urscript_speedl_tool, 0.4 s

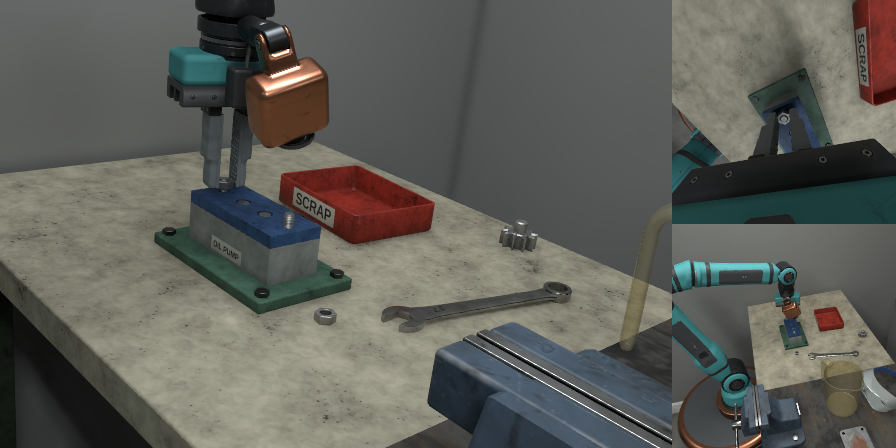R -82 260 800, 0 100 0, 88 0 48, 16. Camera 339, 4 35 94, 99 -11 0

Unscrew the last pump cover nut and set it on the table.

speedl(in_tool([0.002, -0.001, 0.000, 0.01, 0.00, -2.06]), a=5)
rq_move(255)
